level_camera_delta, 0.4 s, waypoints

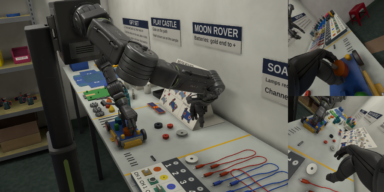R 163 469 940, 0 100 0, -21 0 98, 54, tips 13 6 105, 20 72 105, 5 72 105, -8 33 56, -18 32 50. L -127 583 1137, -1 100 0, -60 0 80, 44, tips 12 -11 105, 20 -68 105, 5 -67 105, -8 -36 47, -18 -35 43. Base. Camera 1451, -3 35 94, 100 9 0

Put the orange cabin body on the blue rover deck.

R500500501500501501501t500500500i500500500m500500500r500500500l501500499 L500499500500499500510t500505500i500495500m500495500r500501501l500501501 B500499500
